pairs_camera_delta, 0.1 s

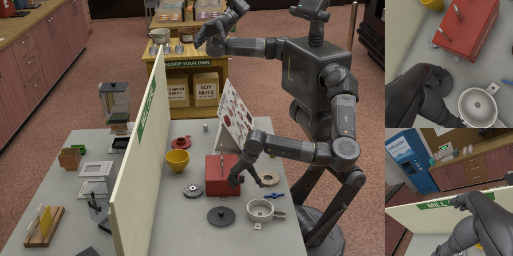R 71 -343 1590, -10 88 -47, -98 -2 19, 96, tips 15 -12 123, 21 106 124, 4 106 125, -13 107 122, -28 104 102. L 216 223 1563, 34 88 32, 79 -8 -61, 96, tips 15 12 123, 24 -105 124, 6 -106 125, -10 -40 66, -21 -39 59. Base. Camera 1133, -7 -86 -50

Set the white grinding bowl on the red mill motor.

R: position x=+0 y=+0 z=+0 | L: position x=+1 y=+8 z=+4 thumb thumb_x=+0 thumb_y=-5 thumb_z=+1 index index_x=+0 index_y=+9 index_z=+1 middle middle_x=+0 middle_y=+6 middle_z=+0 ring ring_x=+0 ring_y=+0 ring_z=+0 little little_x=+0 little_y=+0 little_z=+0 | base forward=+0 left=+0 turn_left=+0.0
